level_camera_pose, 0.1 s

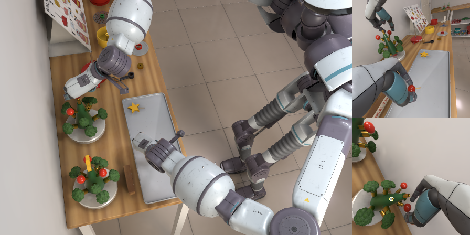R -283 1090 772, -29 87 39, -85 -4 -53, 22, tips 21 28 153, 22 86 155, 9 54 85. L 3 1212 606, 23 95 19, 82 -9 -57, 10, tips 21 -37 153, 23 -79 154, 9 -55 79. Base. Camera 1279, 7 85 53, 100 -8 0
R429772443471587539415496447022t500500500i500500500m500500500 L501803401523595519582491443010t500500500i500500500m500500500 B500500500

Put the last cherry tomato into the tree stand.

R432769445472591531421497439021t501501500m500500507 L495800405518597518593490464000t500492498i501507498m500500499
